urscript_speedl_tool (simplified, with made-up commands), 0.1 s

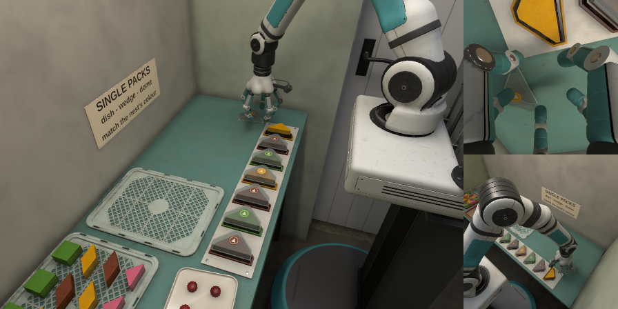R 102 590 988, 0 100 -1, -100 0 -7, 73, tips 0 -45 147, 42 -14 146, 26 36 147, -26 36 147, -43 -14 147. Base. Camera 662, 0 62 78, 100 0 0

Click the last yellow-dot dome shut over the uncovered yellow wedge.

speedl(in_tool([-0.183, 0.043, 0.062, 0.01, -0.02, -0.15]), a=5)
rq_move(136)
set_thumb([0.000, 0.000, 0.000])
set_index([0.000, 0.000, 0.000])
set_middle([0.000, 0.000, 0.000])
set_ring([0.000, 0.000, 0.000])
set_little([0.000, 0.000, 0.000])
set_base([0.000, 0.000, 0.00])
